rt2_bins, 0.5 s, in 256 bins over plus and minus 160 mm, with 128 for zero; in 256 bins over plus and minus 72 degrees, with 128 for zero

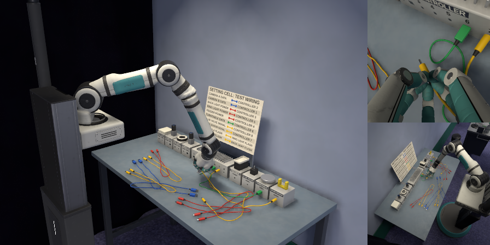R 587 -146 887, 26 56 -79, -33 -72 -62, 7, tips 0 -10 146, 10 -3 146, 8 9 147, -8 9 146, -10 -3 147. Base. Camera -523 -1367 1748, 59 73 -34, 78 -63 0

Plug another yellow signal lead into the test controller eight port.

0 131 133 137 128 128 128 255 128 124 130 132 127 131 131 132 131 126 132 131 121 126 131 128 128 128
